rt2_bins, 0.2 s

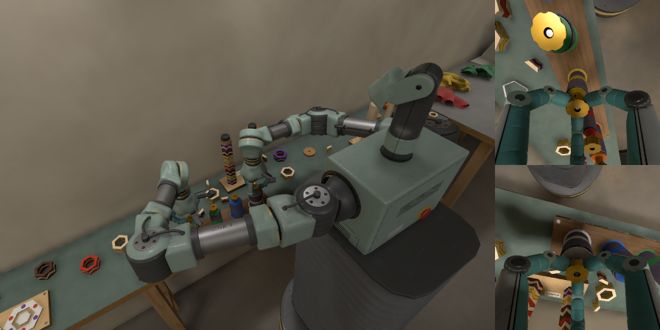R 388 185 111, 0 0 -100, 27 96 0, 22, tips 0 -19 131, 16 9 132, -17 10 132. L 387 449 111, 0 -1 -100, -97 -24 0, 22, tips 0 19 131, 16 -10 132, -17 -10 131. Base. Camera -237 519 924, 65 -32 -69, -50 -86 -7

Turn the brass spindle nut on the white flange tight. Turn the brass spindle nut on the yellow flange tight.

0 128 128 128 128 128 168 238 128 116 136 145 136 142 111 138 142 127 128 128 129 127 171 238 128 140 135 144 118 142 113 119 141 128 128 128
